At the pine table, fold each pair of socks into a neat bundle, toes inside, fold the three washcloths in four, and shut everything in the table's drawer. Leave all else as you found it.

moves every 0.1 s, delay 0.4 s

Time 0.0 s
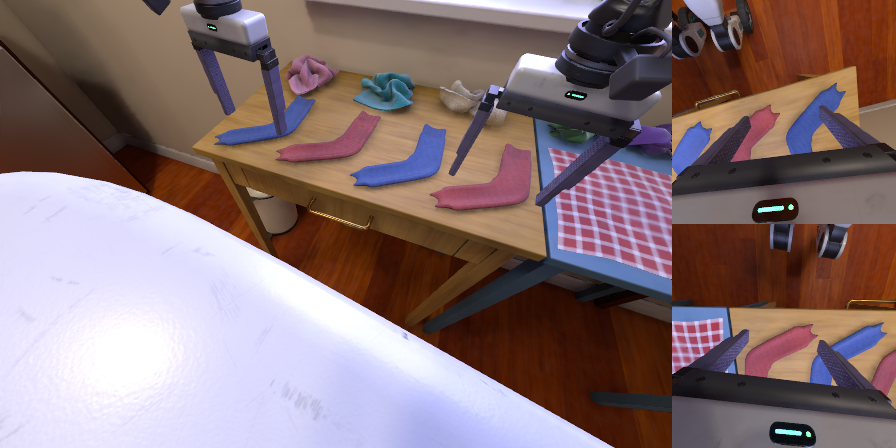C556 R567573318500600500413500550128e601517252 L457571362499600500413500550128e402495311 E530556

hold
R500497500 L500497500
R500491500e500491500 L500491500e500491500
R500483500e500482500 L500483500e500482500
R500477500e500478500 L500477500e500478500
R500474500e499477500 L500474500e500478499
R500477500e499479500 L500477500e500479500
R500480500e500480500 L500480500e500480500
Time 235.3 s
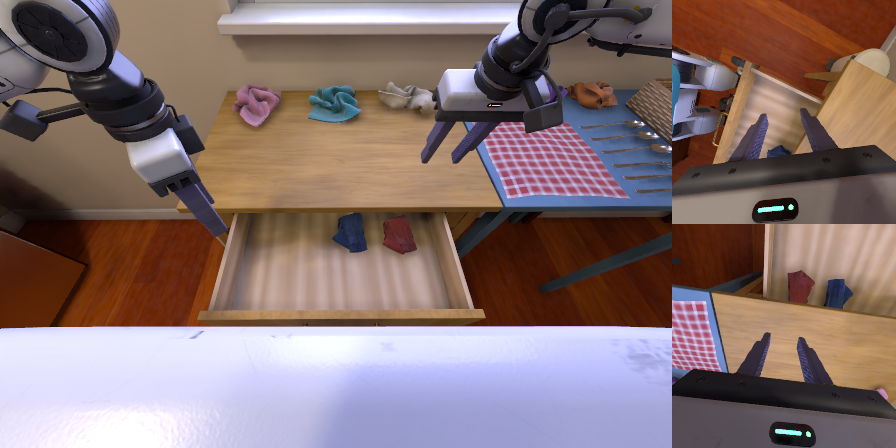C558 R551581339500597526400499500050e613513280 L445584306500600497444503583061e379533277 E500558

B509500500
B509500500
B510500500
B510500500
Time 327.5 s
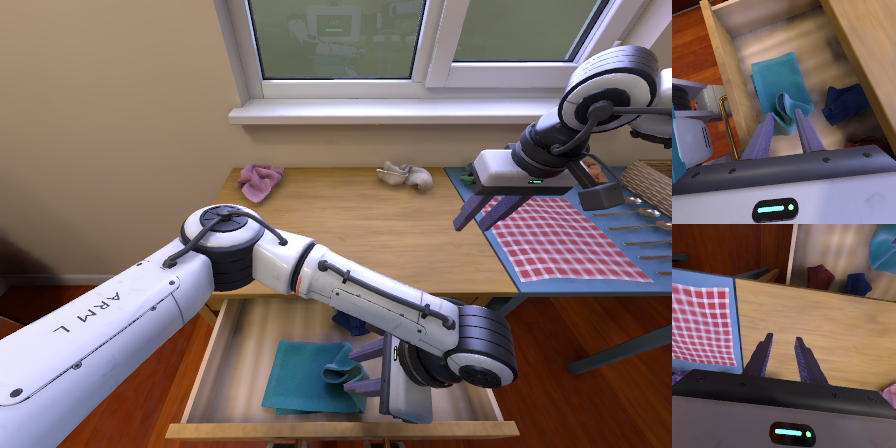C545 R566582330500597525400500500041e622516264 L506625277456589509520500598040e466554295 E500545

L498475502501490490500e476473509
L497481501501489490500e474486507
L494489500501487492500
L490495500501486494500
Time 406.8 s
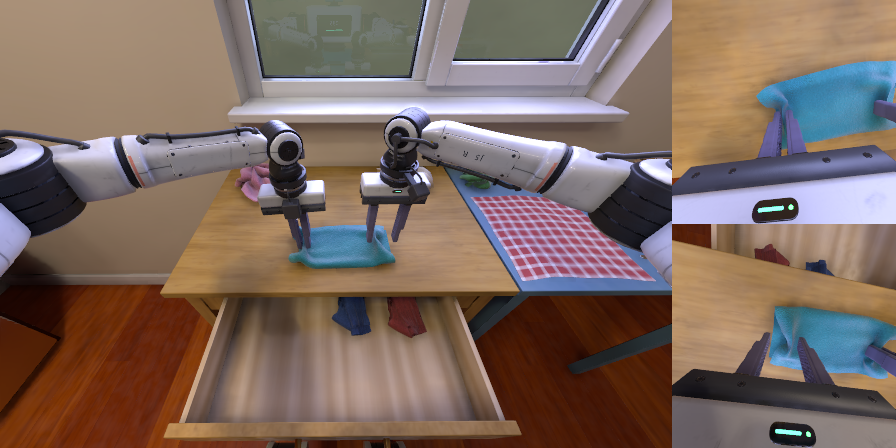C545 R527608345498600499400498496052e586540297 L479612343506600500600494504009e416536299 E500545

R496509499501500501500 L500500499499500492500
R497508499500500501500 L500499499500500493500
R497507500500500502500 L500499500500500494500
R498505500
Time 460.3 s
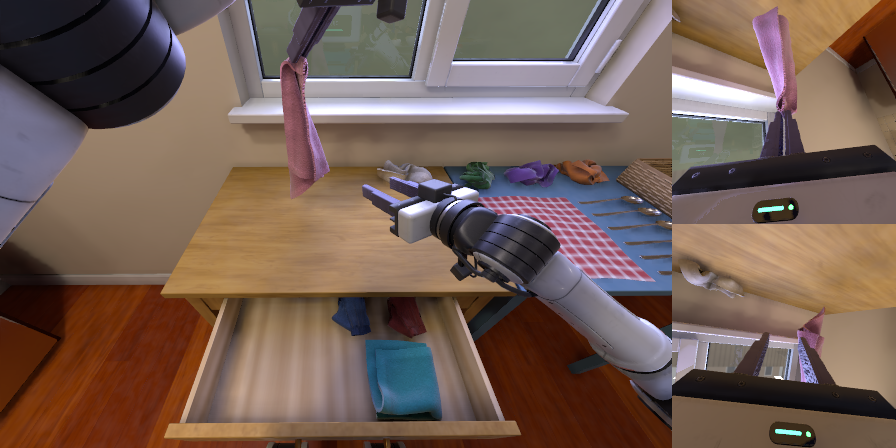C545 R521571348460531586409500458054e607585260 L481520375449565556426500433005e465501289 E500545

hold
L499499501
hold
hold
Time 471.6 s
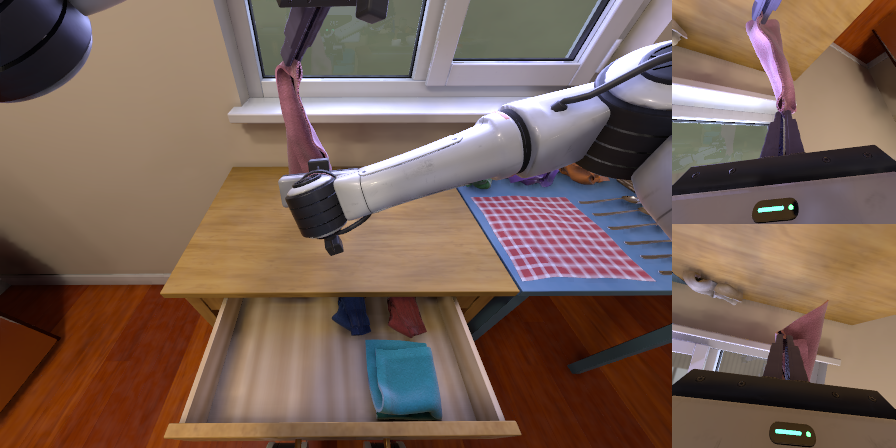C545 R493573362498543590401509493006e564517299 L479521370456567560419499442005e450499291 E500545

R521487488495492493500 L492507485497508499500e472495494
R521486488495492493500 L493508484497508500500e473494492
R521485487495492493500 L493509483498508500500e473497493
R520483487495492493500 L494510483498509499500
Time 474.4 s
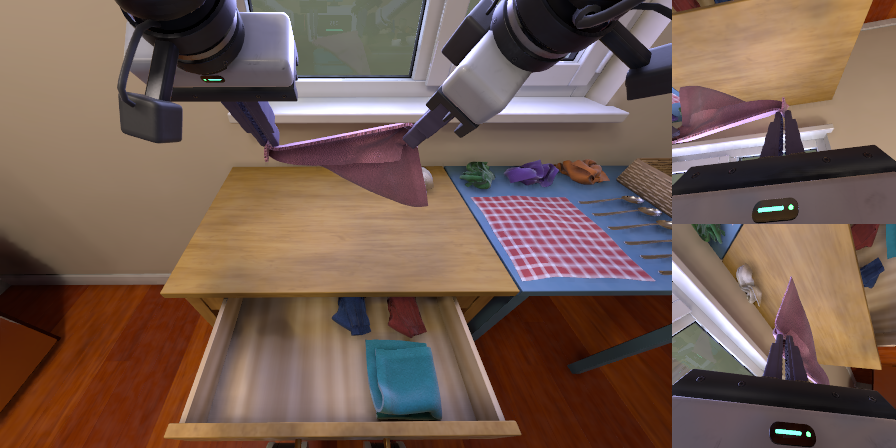C545 R528539336483576563437540434006e610495266 L474539336501576564400501500005e400502282 E500545

R495512509503505504500 L495493512501494501500
R492514512504507506500e493500507 L495492515501493501500
R489516513505508507500 L496491517502492501500
R487519513506509508500 L497489518502491501500
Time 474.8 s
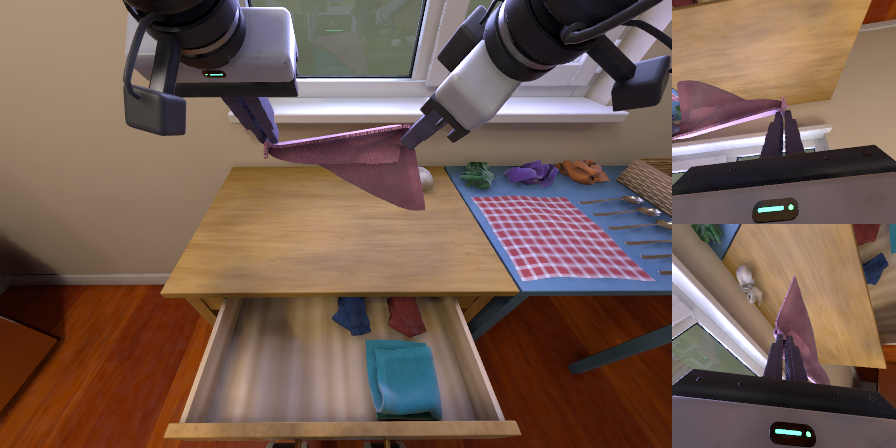C545 R528541337483574565434540437006e610495266 L473539337499576565400500498005e401502283 E500545

R485520514506509509500 L498487519502490502500
R483521514506509509500 L500486520503489502500
R481523515505510509500 L502485520503489501500
R479523515506510509500 L504485520503490501500
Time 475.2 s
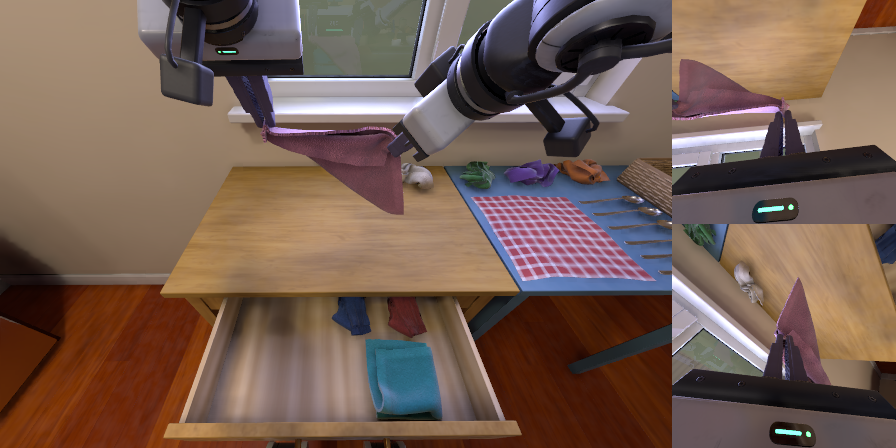C545 R524547342484568571424538447006e607496270 L471535344491575565401499487005e405500284 E500545

R477522516506510509500 L504486520503490501500
R476521515506510509500 L507487520503489501500e530492503
R475519515506510509500 L508489520503489501500e533493503
R474517515506510509500 L509490519503490501500e534497503
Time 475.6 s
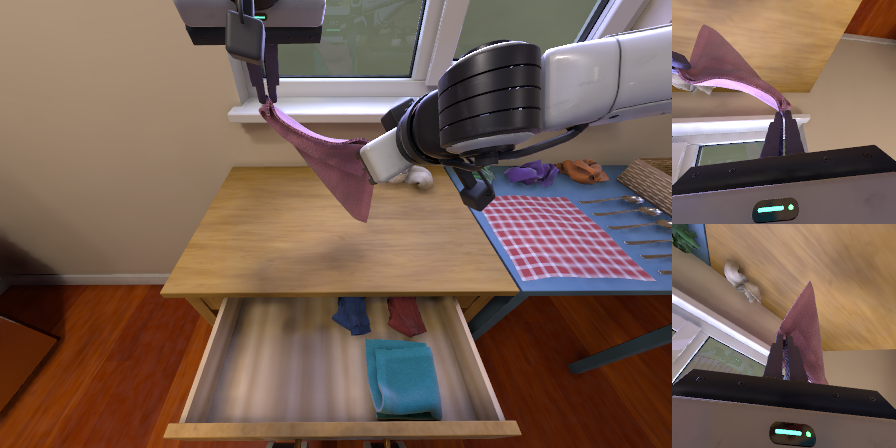C545 R516557349487560579413531462006e598499279 L471528353478573565404498470005e415496287 E500545

R474515515506509509500 L509491519503491501500e534500502
R476513514505509509500 L508493518503491501500e534501502
R477512513505509508500 L507494517503491500500
R478510512505508508500 L506496516503492500500
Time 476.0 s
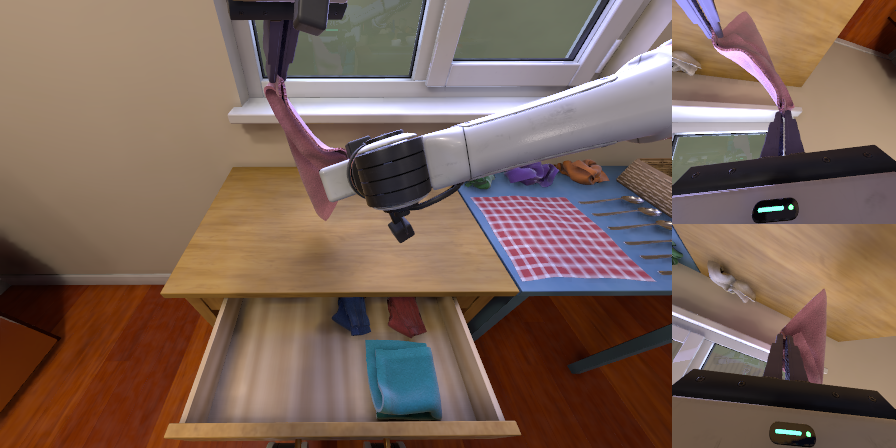C545 R505566356492551586405522478005e583506291 L474524362466570563411498455005e429494288 E500545

R480509511505507507500 L505497516502493501500
R484507510504506506500 L504497514502494501500
R486505508503506505500 L503497511502495500500
R489503506502504504500 L502498508502497500500
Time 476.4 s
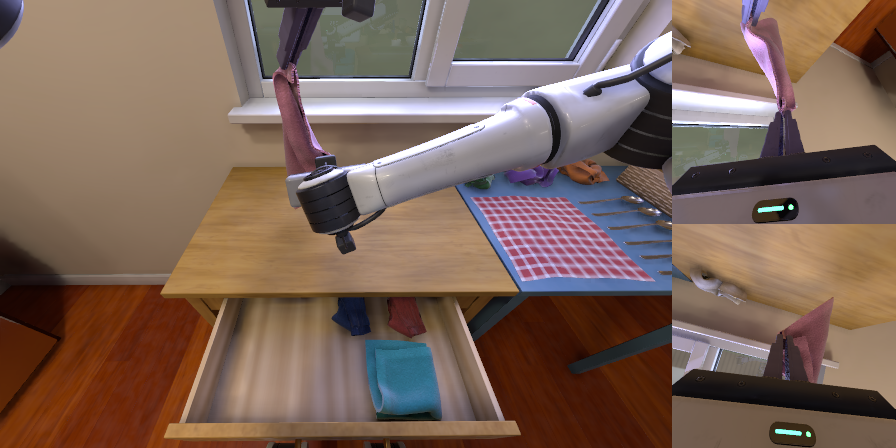C545 R494572362498544590401510493005e567514298 L478521369457568560418499443005e444494289 E500545

R492502503502502503500 L501499505502498500500
R497501502501501502500
hold
hold
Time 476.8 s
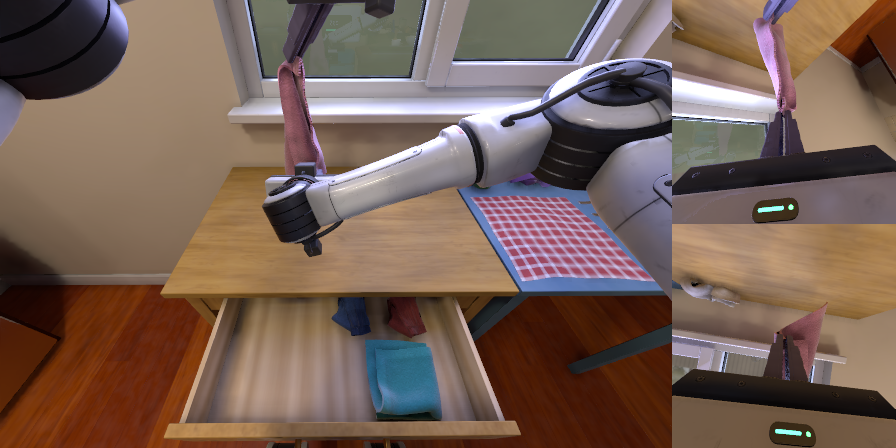C545 R487575366503539592400502503005e556521300 L479520375452567557424499436005e458497289 E500545

hold
hold
R500500500500501500511
hold
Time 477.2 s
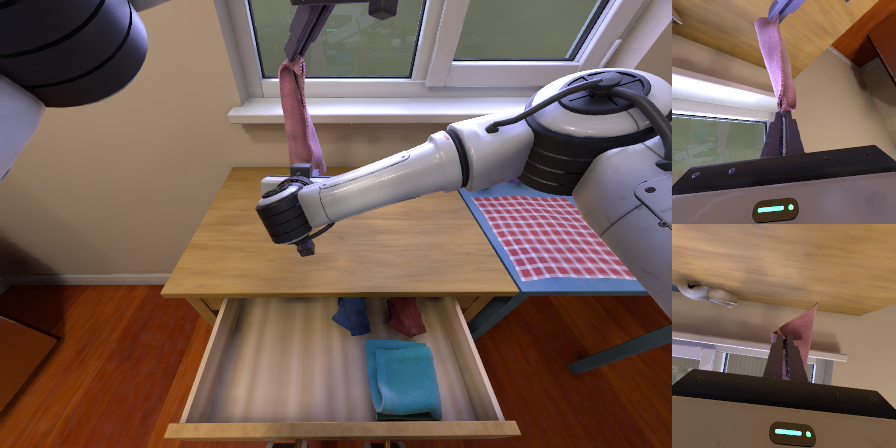C545 R486576367504538593400500504005e553523300 L479520376451566557424500435005e460498288 E500545

R500500499500500500500
hold
R500500500
hold
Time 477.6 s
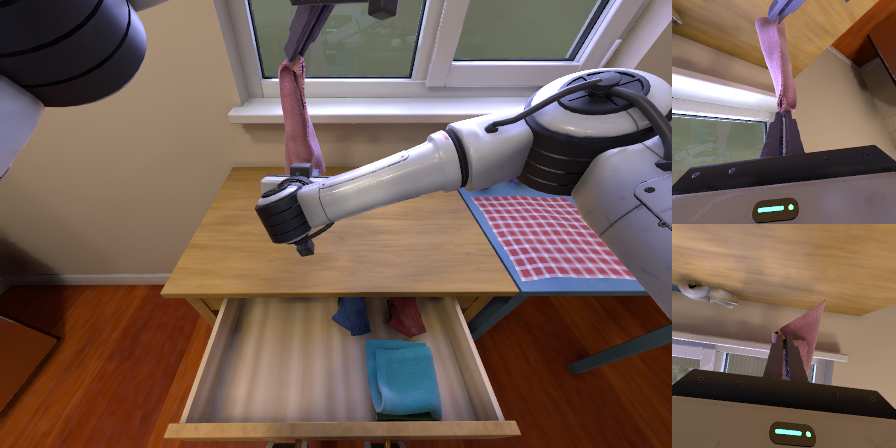C545 R486576367504538593400500505005e553522300 L479520376451566557424500435005e460498288 E500545

hold
hold
hold
hold
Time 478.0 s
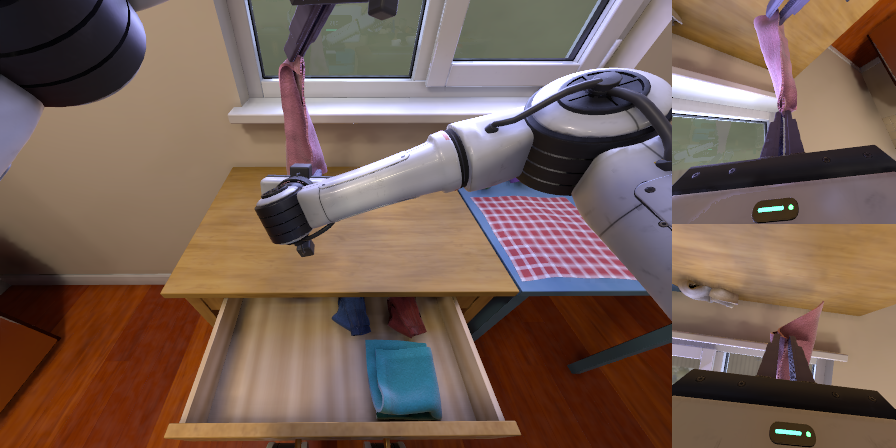C545 R486576367504538593400500505016e553522300 L479520376451566557424500435005e460498288 E500545

hold
hold
hold
hold
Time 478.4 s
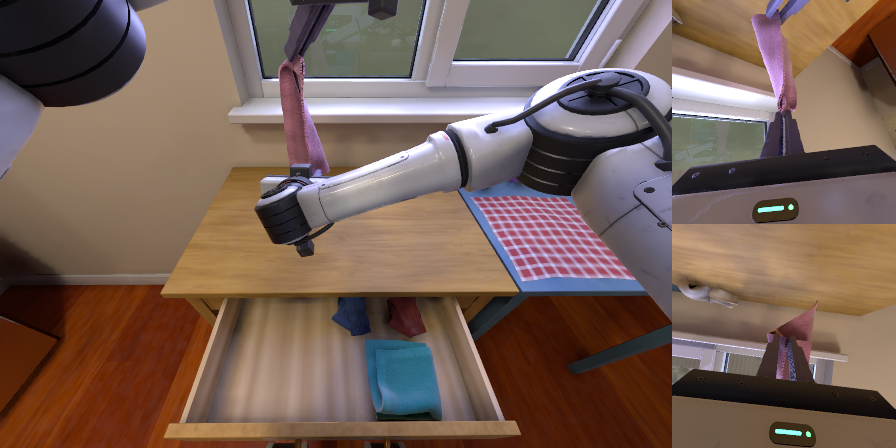C545 R486576367504538593400500505016e553523300 L479520376451566557424500435005e460498288 E500545

hold
hold
hold
hold
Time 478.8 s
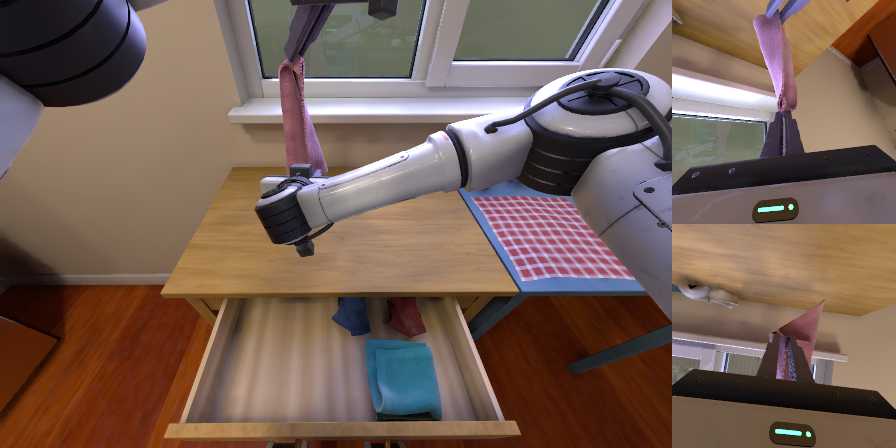C545 R486576367504538593400500505016e553523300 L479520376451566557424500435005e460498288 E500545

hold
hold
hold
hold
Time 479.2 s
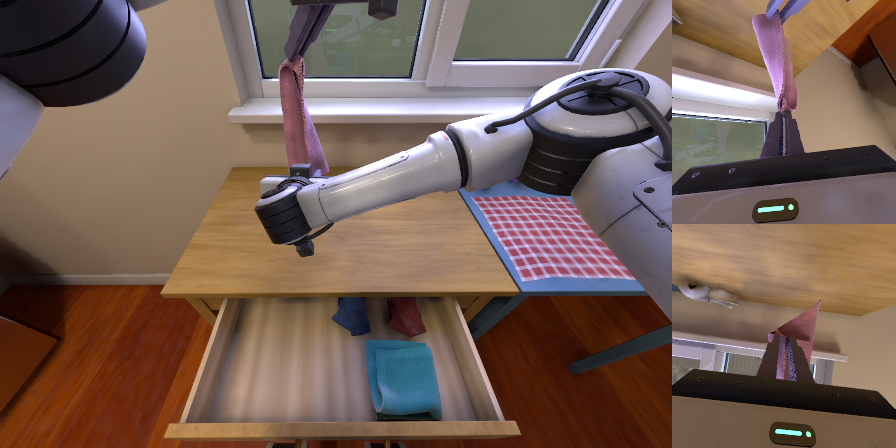C545 R486576367504538593400500505016e553523300 L479520376451566557424500435005e460498288 E500545

hold
hold
hold
hold
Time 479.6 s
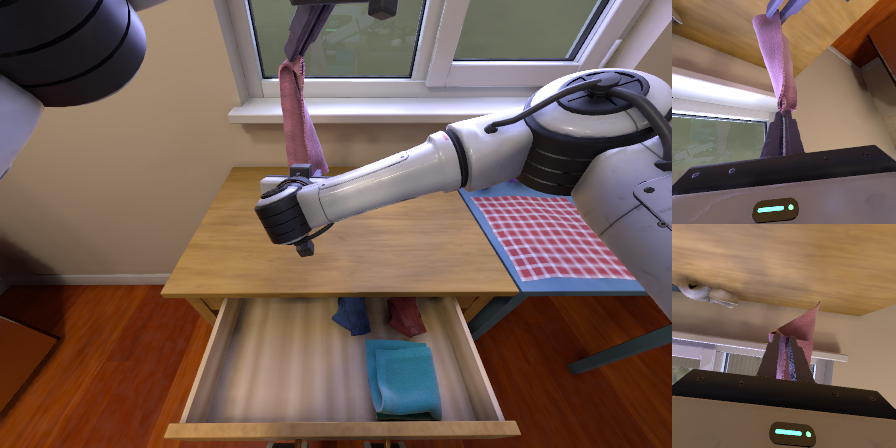C545 R486576367504538593400500505016e553523300 L479520376451566557424500435005e460498288 E500545

hold
hold
hold
hold
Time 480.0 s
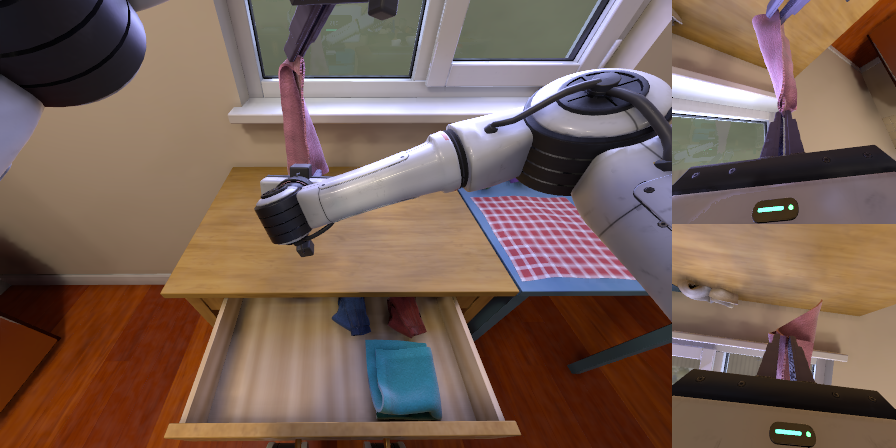C545 R486576367504538593400500505016e553523300 L480520376451566557424500435005e460498288 E500545

hold
hold
hold
hold
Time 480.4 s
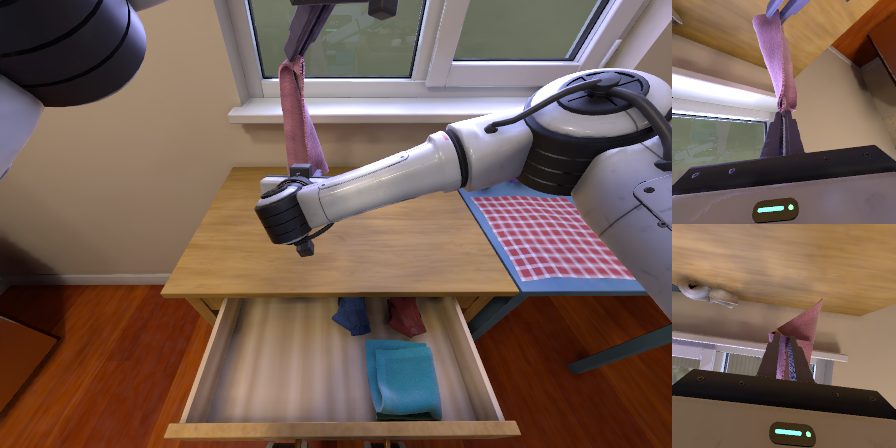C545 R486576367504538593400500505016e553523300 L480520376451566557424500435005e460498288 E500545

hold
hold
hold
hold
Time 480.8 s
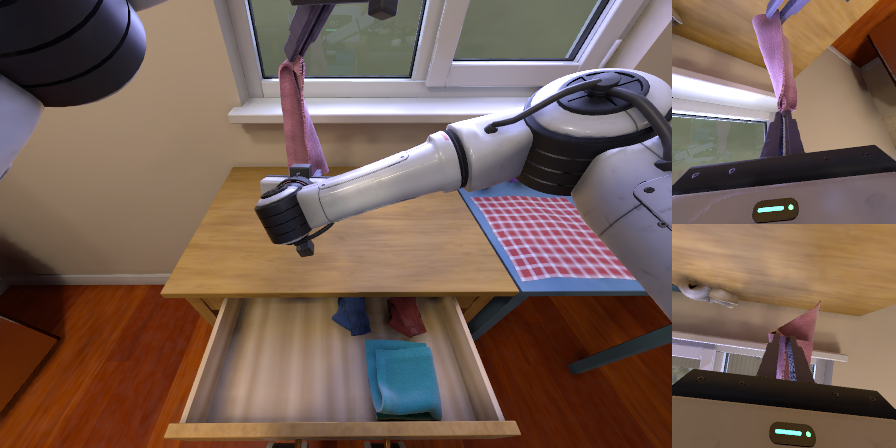C545 R486576367504538593400500505016e553523300 L479520376451566557424500435005e460498288 E500545

hold
hold
hold
hold
hold
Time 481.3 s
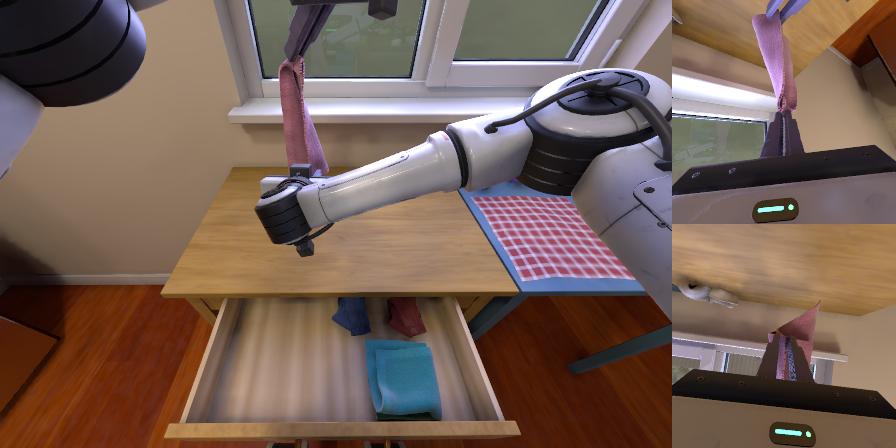C545 R486576367504538593400500505016e553523300 L479520376451566557424500435005e460498288 E500545

hold
hold
hold
hold
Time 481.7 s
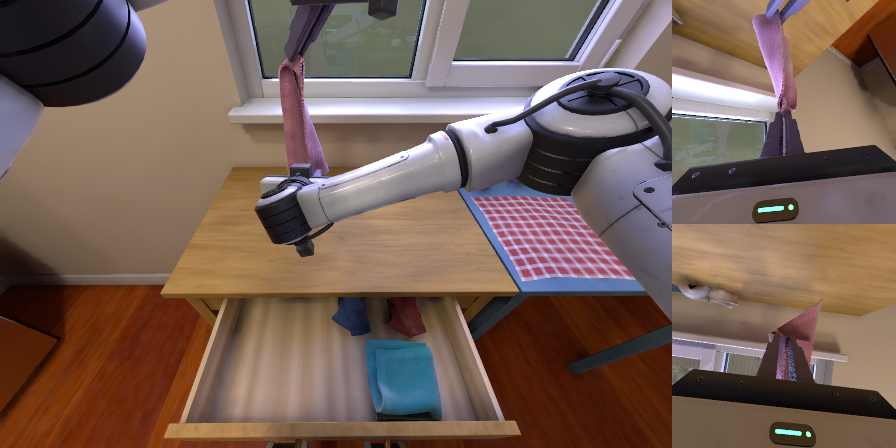C545 R486576367504538593400500505016e553523300 L479520376451566557424500435005e460498288 E500545

hold
hold
hold
hold
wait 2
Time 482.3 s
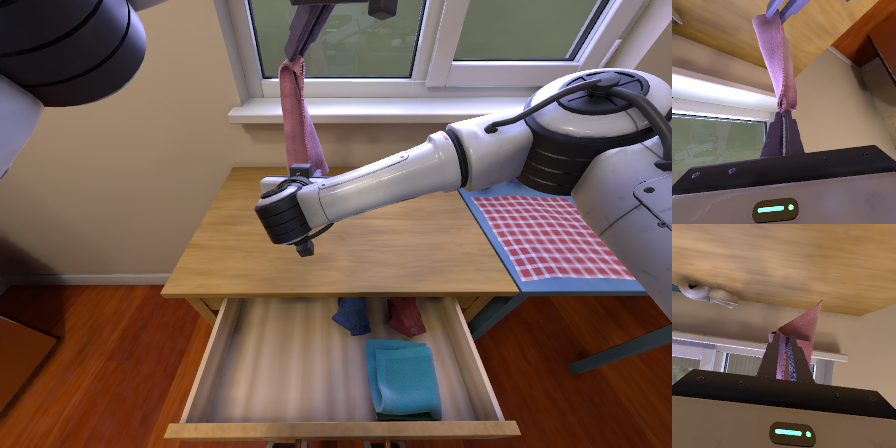C545 R486576367504538593400500505016e553523300 L479520376451566557424500435005e460498288 E500545

hold
hold
R500500500500500500492
R500500500500500500492
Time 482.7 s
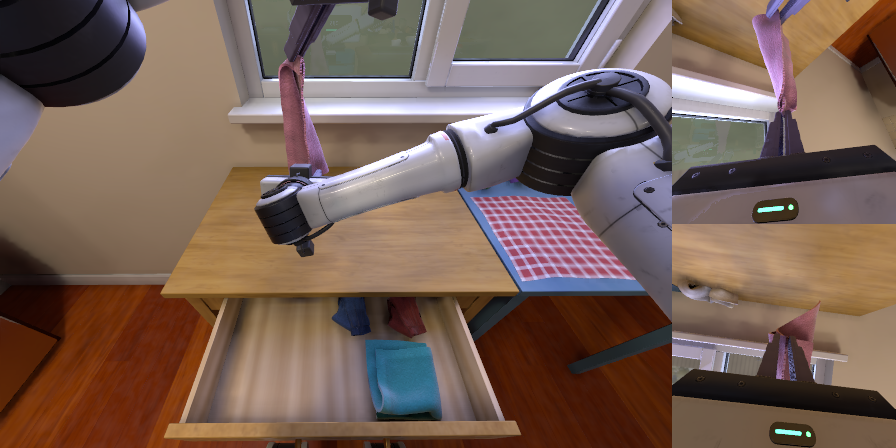C545 R486576367504538593400500505016e553523300 L479520376451566557424500435005e460498288 E500545

R500500500500500500492
hold
R500500500500500500495
hold
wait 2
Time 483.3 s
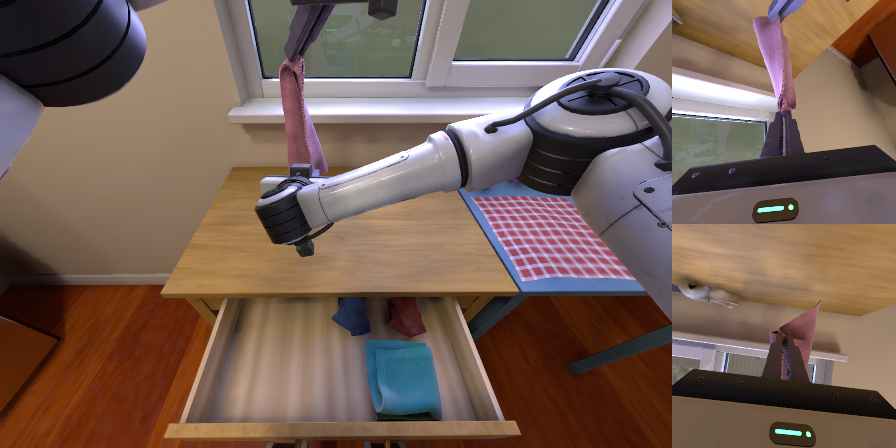C545 R486576367504538593400500505008e553523300 L479520376451566557424500435005e460498288 E500545

hold
hold
hold
hold
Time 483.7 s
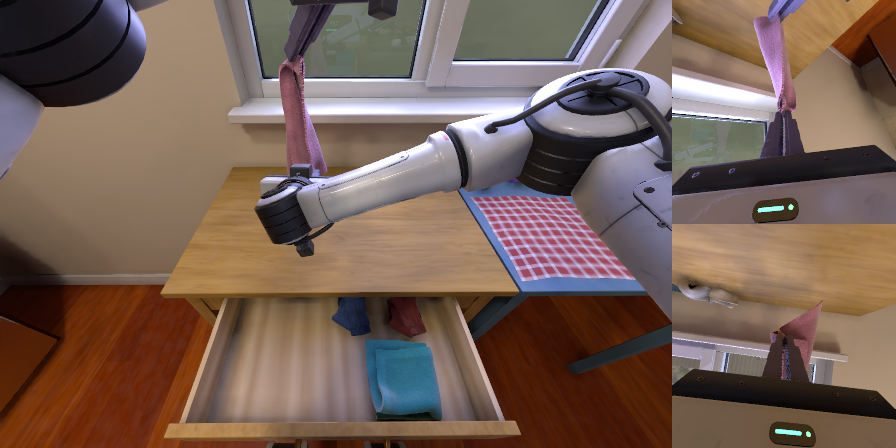C545 R486576367504538593400500505005e553523300 L479520376451566557424500435005e460498288 E500545

hold
hold
hold
R502499499500499500500 L500500499
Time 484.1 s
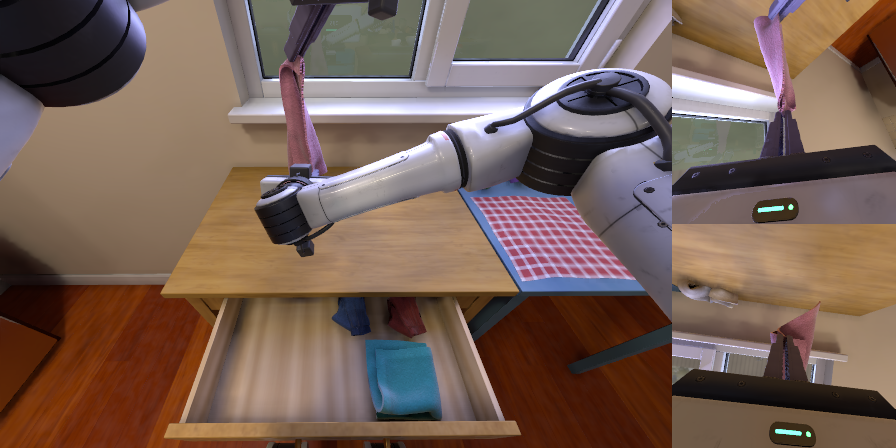C545 R486576367504538593400500505005e553523300 L479520376451566557424500435005e460498288 E500545

R504498497499498499500 L500500497499501500500
R506497495498498498500 L499500495499502500500
R508497493498497497500 L497501493499503500500
R510496492498496496500 L497502491499504500500
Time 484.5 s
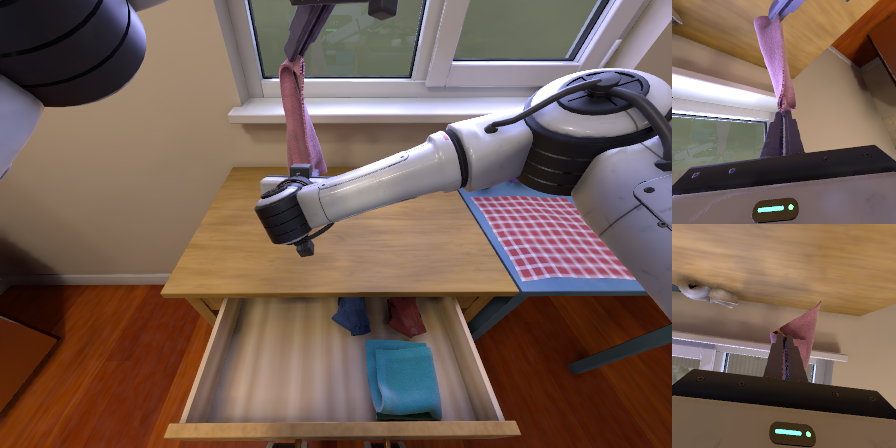C545 R486576367504538593400500504005e553523300 L480520376451566557424500435005e460498288 E500545

R512495491497495495500 L497502489499505499500
R514494490497495495500 L496502487499506499500
R515493489497494495500 L495503486498506500500
R517492488496493494500 L496504486498507500500e475494498
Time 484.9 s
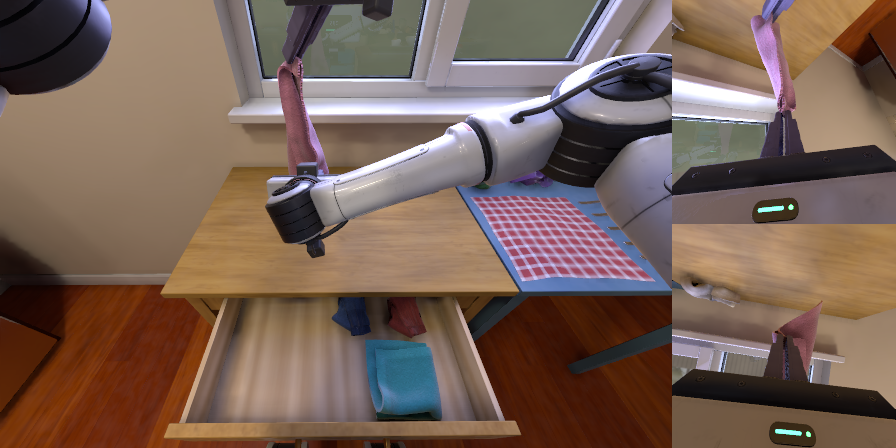C545 R489574364501540592400504500005e557520300 L479520373453566558422499438005e455497289 E500545

R518491487495493493500 L496505485498507499500
R519490487496493493500 L494505484498507499500
R519489487496493493500 L493506484498507499500
R520488487495493493500 L493508483497508499500
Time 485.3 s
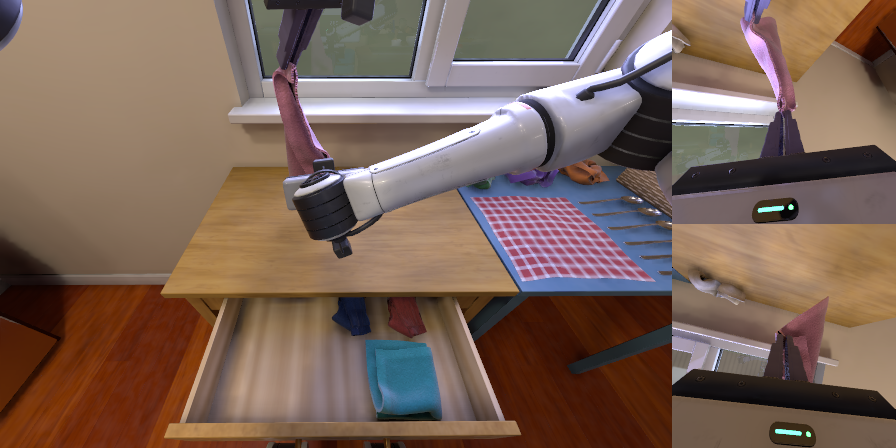C545 R495571359496544590401511491005e566515298 L477521367459568561416499445005e444495290 E500545

R521486486495493493500 L493509483497508500500
R520485486496492493500 L494509483498508500500
R520485486495492493500 L496510482498508499500
R519484486495492493500 L496511481497508499500
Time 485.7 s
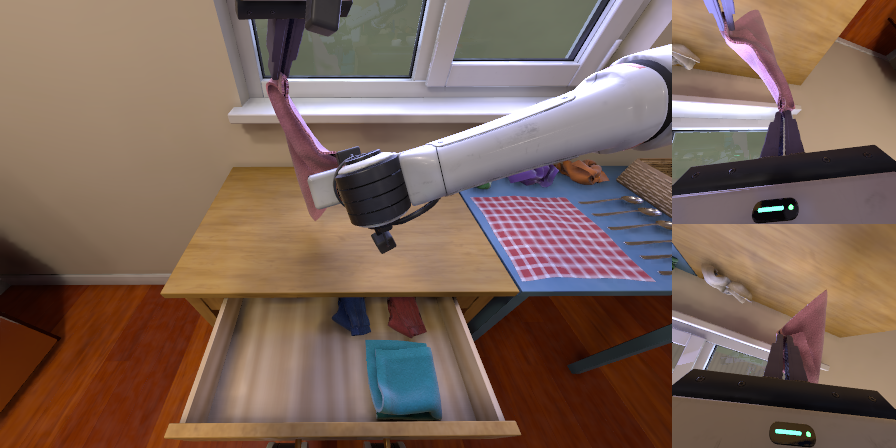C545 R504567353492550586404520479005e578508293 L475524360467569564410499456005e431493289 E500545

R518483487495492493500 L496512481497508500500e479503494
R517483487495492492500 L497513482498508500500
R516483487496493493500 L498513482498508499500
R515483487496493493500 L499512482498507499500
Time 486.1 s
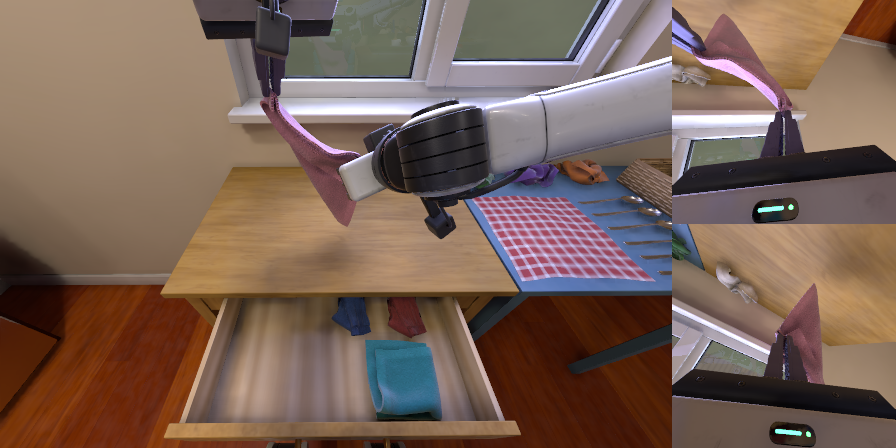C545 R513560347487558581410528466005e592501285 L472528353476571566405499468005e419495287 E500545

R513484487495492493500 L501511483498507500500
R512485487495492493500 L502510483497508500500
R511486488496493493500 L502510484497508499500
R509487489497494494500 L502509485498507499500
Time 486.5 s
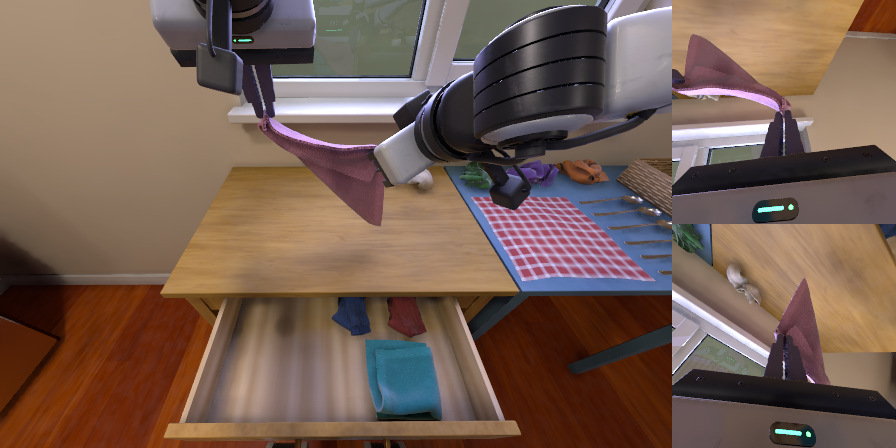C545 R520552341484564575418534454005e602497275 L471533344485573567402499480005e410497285 E500545

R508488490497494495500 L502508486499506500500
R508490491497495495500 L503506488499505500500
R506492493497496496500 L502505491498504500500
R504494495498497497500 L501504493499503500500
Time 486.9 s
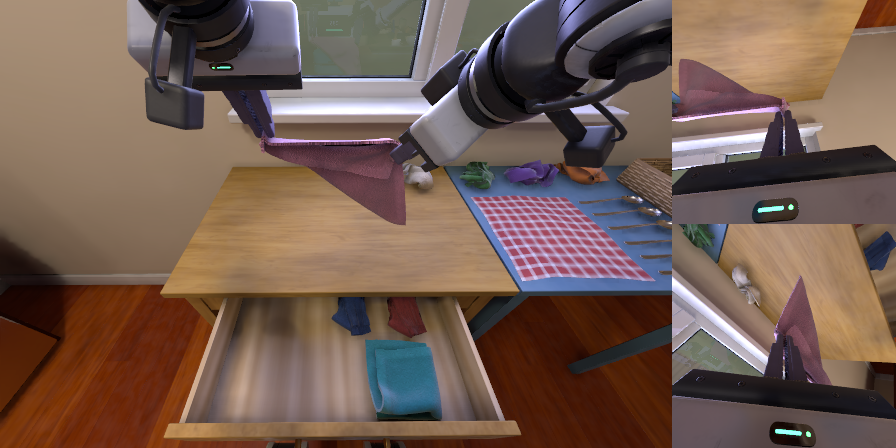C545 R525546335483571569428538442005e608496268 L472538337494575566400499491005e404500283 E500545

R504496497499498498500e501496495 L501503495499502500500
R503498498e500496496
Re500499499
hold
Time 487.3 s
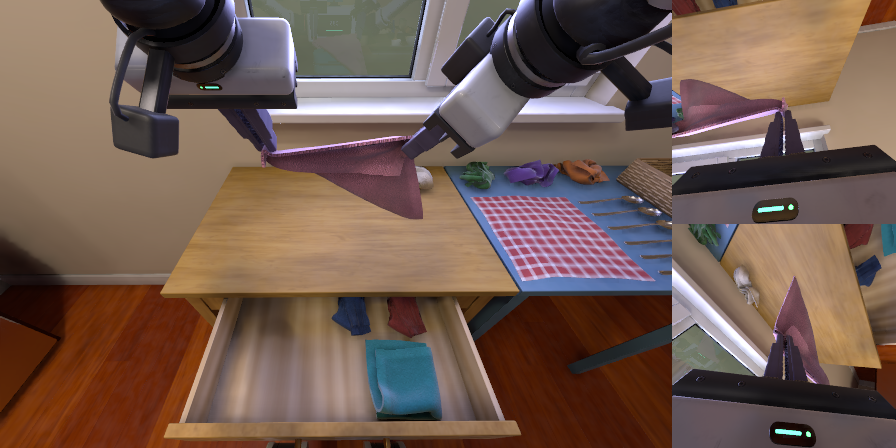C545 R528542331482575564435540435005e611495265 L473540332499576565400500499005e401502283 E500545

hold
hold
hold
hold
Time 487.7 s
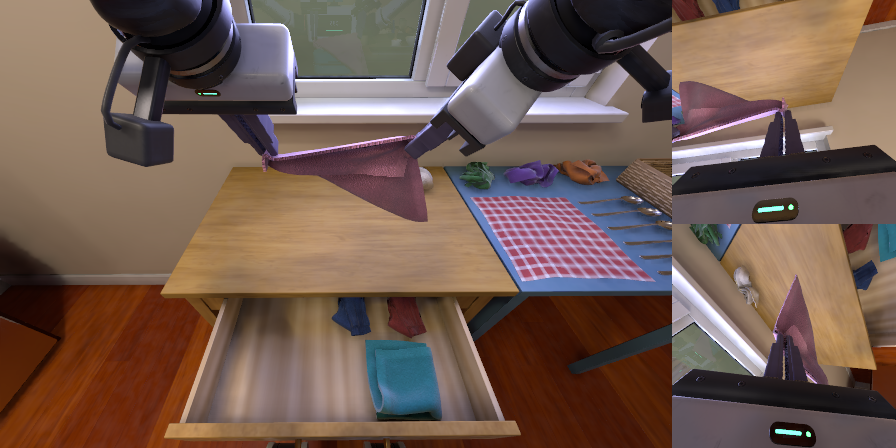C545 R528541331482575563437540434005e611495263 L474541331500577564400500501005e400502283 E500545

hold
hold
hold
R500502503500502500500 L497499503500498501500
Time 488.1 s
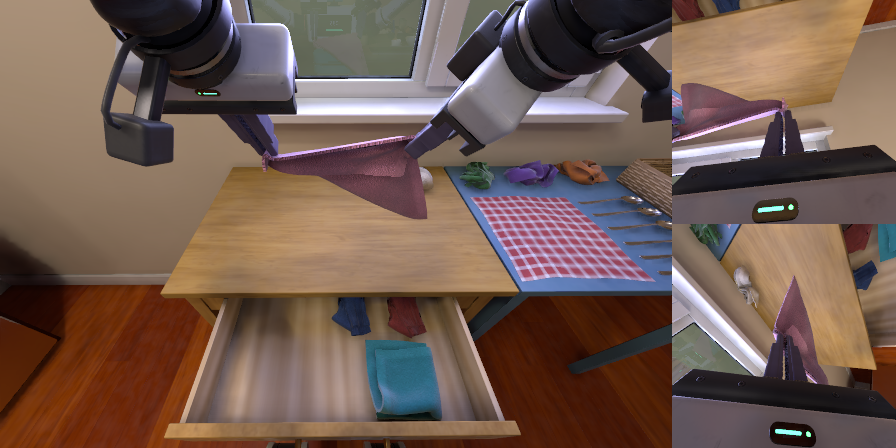C545 R528541331482575563437540434005e611495263 L474541331500577564400500501005e400502283 E500545

R498504505501503501500 L496498506501497501500
R497507508502504503500 L495496509501496501500
R495510510503505504500 L495494512501494501500e505494499
R493513512504507505500 L495492515501493501500
R491515514505508507500 L495490517502492501500
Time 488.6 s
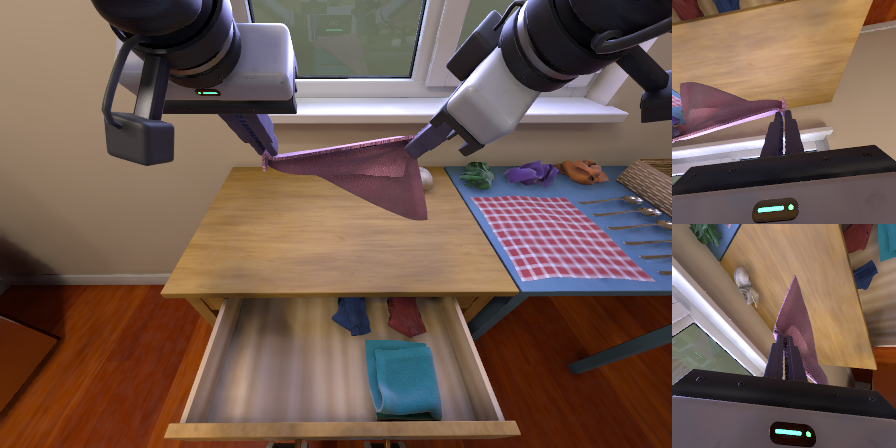C545 R528541331483575563436540435005e611494264 L473541331500577564400500500005e400502283 E500545

R488516515505508507500 L495489519502491501500
R487517515505509508500 L497488520502491501500
R484519515505509508500 L499487521502491501500
R482520516505509508500 L501485521503491501500
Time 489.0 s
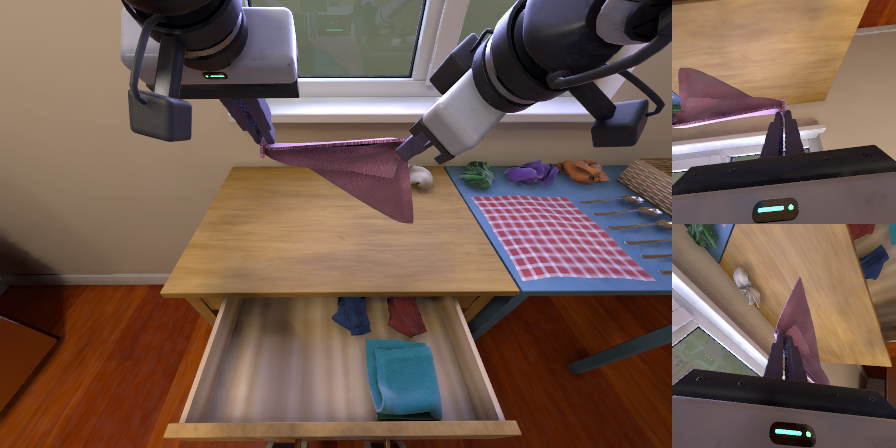C545 R526545335484572568429539441005e609495267 L472538336494576565400499492005e402500283 E500545

R480521516506509508500 L502485521503490501500
R479521516506510509500 L503486522503490501500
R478520516506510509500 L505487522503490501500
R476518517506509509500 L506487522503490500500
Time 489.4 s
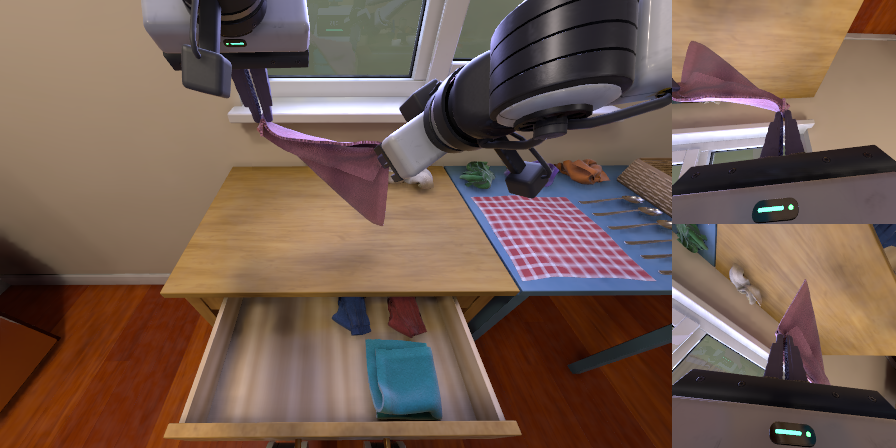C545 R520552342485565575418534454005e602496275 L470533345484574565402498479005e409498285 E500545

R475516517506509509500e463514522 L508488522503491500500e530493503
R475516516505509509500 L508490521502491501500
R477514515505509508500 L508491519503491501500
R480512515505510507500 L508494519503492501500
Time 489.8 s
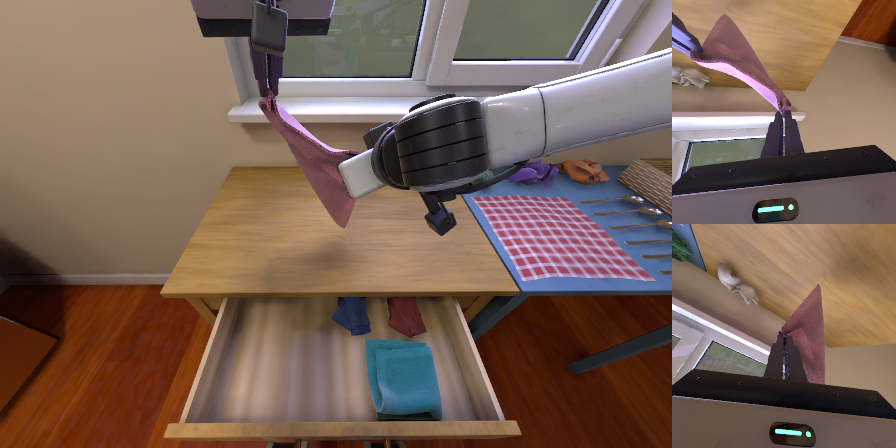C545 R511562349489556582409527470004e589501286 L472527354473572564407498464005e421495287 E500545

R483510513505511507500 L507495518503492501500
R486509511505510507500 L506495517502492501500
R488508509504509506500 L505496515502493501500
R490506508504509505500 L505497513502494500500
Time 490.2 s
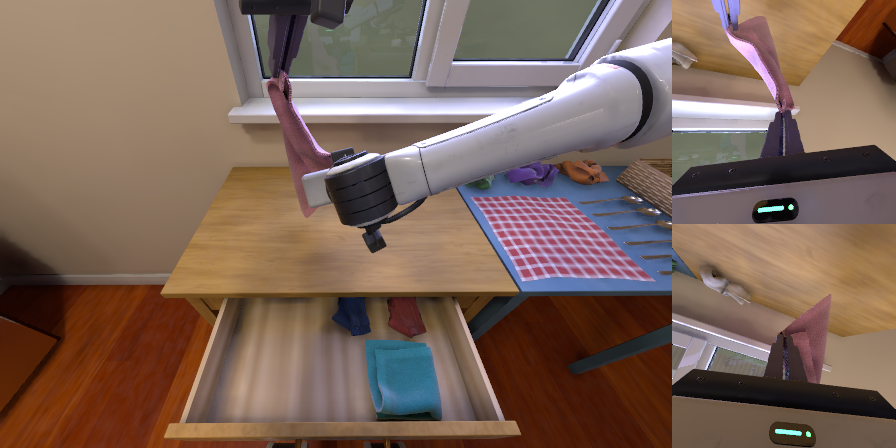C545 R500569356495548587403516485004e573508295 L475522364463569562413498450005e435493289 E500545

R492504507504508505500 L503498512502495500500
R494504506503506504500 L503498510502496501500
R496503504502504503500 L503499507502497501500
R498502502501503502500 L502499504
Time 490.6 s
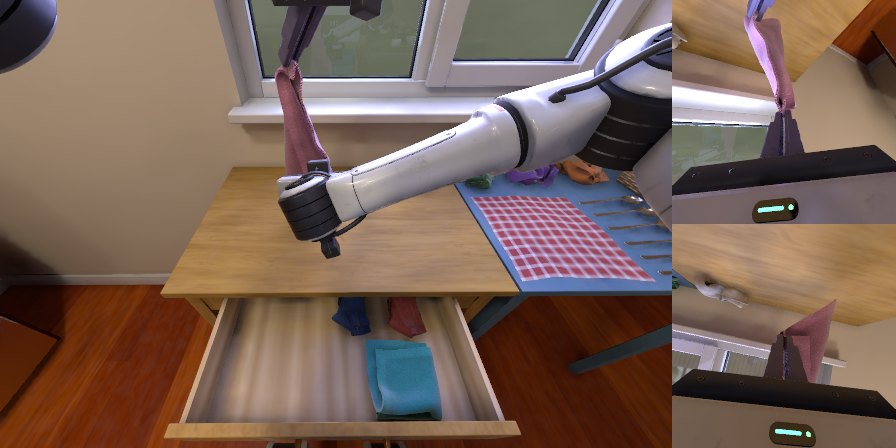C545 R493573362504542591400507501004e560516299 L478521371455567558420498440005e450495289 E500545

L500499502501499500500
R499500500
hold
hold
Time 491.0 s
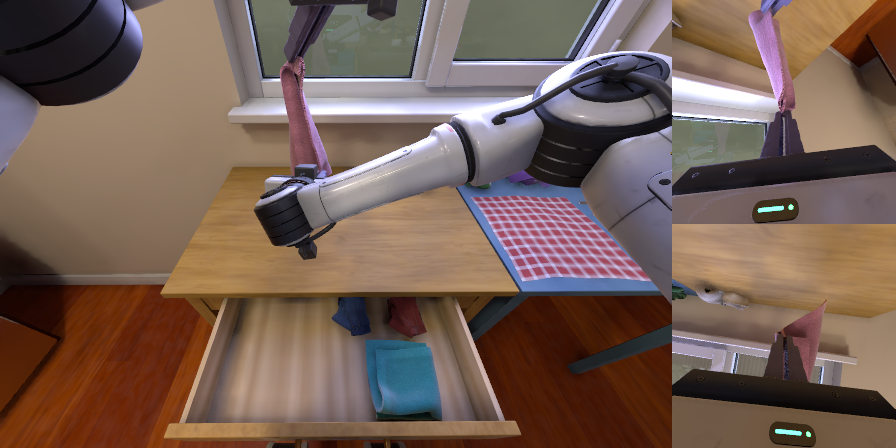C545 R490575364511538592401501511004e552520300 L479520375451566557424499435005e460499288 E500545

hold
hold
R500500500500501500513
hold
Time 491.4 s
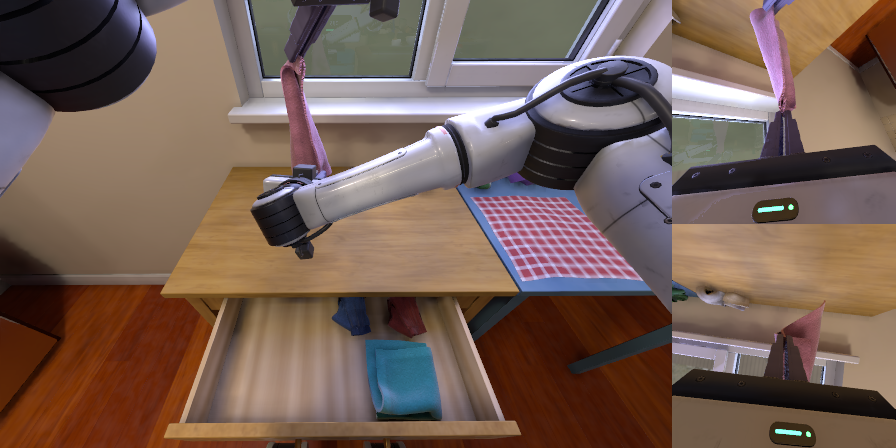C545 R490575365512538592401500513004e552520300 L480520376450566557425500434005e461499288 E500545

R500500500500500500500
hold
hold
hold
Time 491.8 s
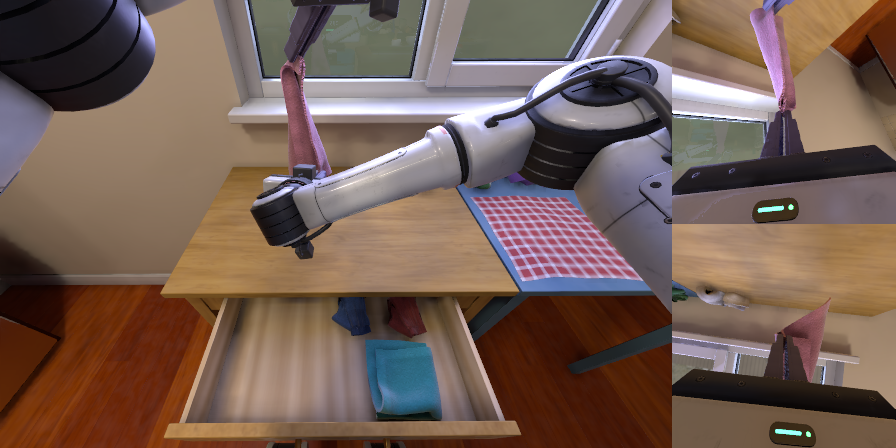C545 R490575365512538592401500513004e551520300 L480520376450566557425500434005e461499288 E500545

hold
hold
hold
hold
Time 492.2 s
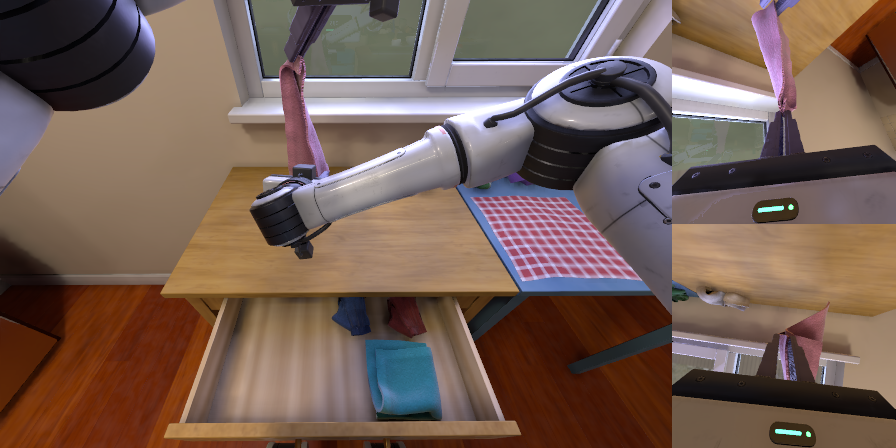C545 R490575365512538592401500513017e551520300 L479520376450566557425500434005e461499288 E500545

hold
hold
hold
hold
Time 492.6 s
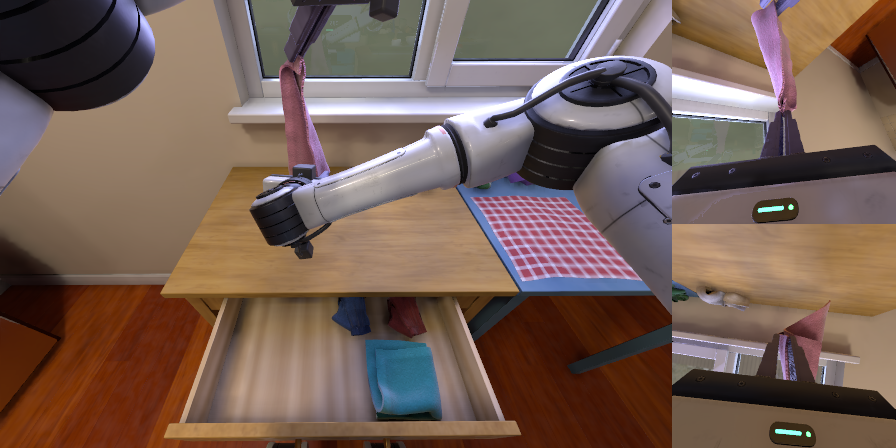C545 R490575365512538592401500513017e551520300 L479520376450566557425500434005e461499288 E500545

hold
hold
hold
hold
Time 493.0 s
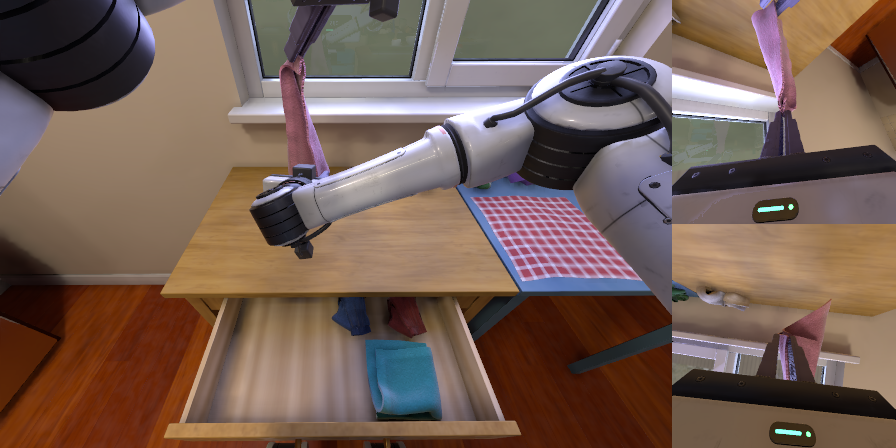C545 R490575365512538592401500513017e551520300 L479520376450566557425500434005e461499288 E500545

hold
hold
hold
hold
